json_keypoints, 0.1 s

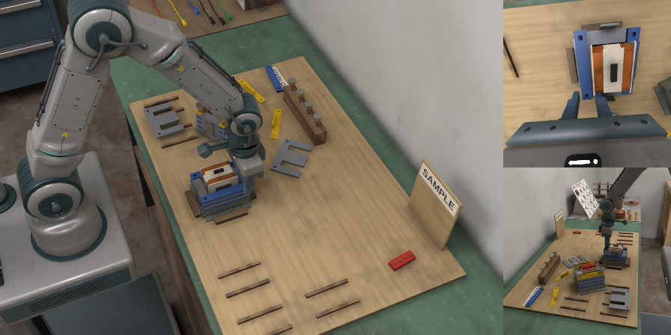R 462 -42 82, 1 1 -100, 1 100 1, 28. Base. Camera 143 -849 1138, 25 61 -76, 92 -39 -1
{"arm": {"points": [460.9, -42.3, 202.4, 461.7, -65.8, 82.3, 461.9, -17.5, 82.6]}, "base": [0.0, 0.0, 0.000]}

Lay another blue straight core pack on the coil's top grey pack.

{"arm": {"points": [461.4, -42.4, 202.4, 462.0, -68.4, 82.3, 462.3, -15.1, 82.6]}}
